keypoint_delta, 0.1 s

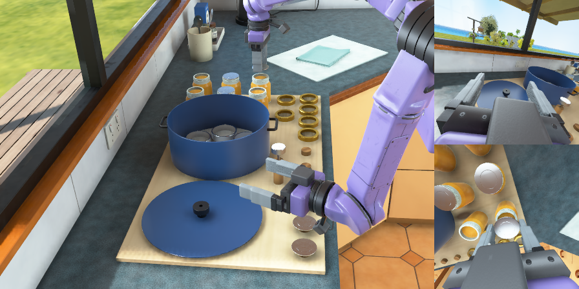R 98 671 1613, 0 100 0, 32 0 95, 53. L 46 608 873, -83 0 56, 56 0 83, 94. Base. Camera 817, -3 51 86, 100 6 0

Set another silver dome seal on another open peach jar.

R500505499503500510496500490 L500500500
